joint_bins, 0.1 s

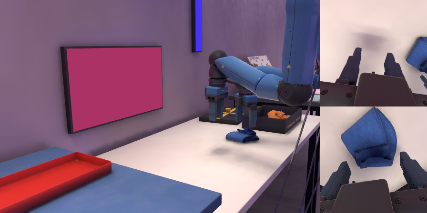R joints -26 -8 110 0 -102 -28, 355 -80 80, 0 0 -100, 81 -58 0, 94. L joints -16 -4 117 0 -110 16, 395 126 139, 5 -2 -100, 0 -100 2, 45. Torso joints 743. Base. Camera -141 1179 403, 60 -78 -18, -79 -61 -3

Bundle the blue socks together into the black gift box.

127 130 119 128 136 129 255 128 128 128 128 128 128 122 128 128 128 128
